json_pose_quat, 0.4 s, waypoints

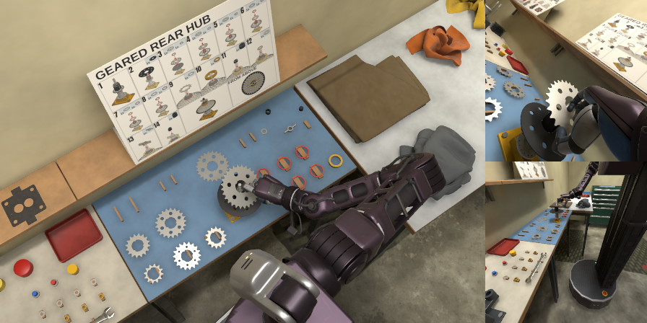R 358 -221 937, 50 16 -85, 78 34 52, 18, tips 14 17 91, 14 61 91, 5 36 58, -8 35 51, -18 34 46. Base. Camera 14 114 2256, 30 -26 -92, -67 -74 -1
{"arm": {"position": [0.358, -0.221, 0.937], "rotation": [0.169, 0.532, 0.801, 0.215], "gripper": 0.018, "thumb": [0.014, 0.017, 0.091], "index": [0.014, 0.061, 0.091], "middle": [0.005, 0.036, 0.058], "ring": [-0.008, 0.035, 0.051], "little": [-0.018, 0.034, 0.046]}, "base": [0.000, 0.000, 0.000]}

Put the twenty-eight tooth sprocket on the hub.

{"arm": {"position": [0.357, -0.222, 0.917], "rotation": [0.173, 0.532, 0.801, 0.215], "gripper": 0.014, "thumb": [0.014, 0.020, 0.089], "index": [0.014, 0.057, 0.090]}}
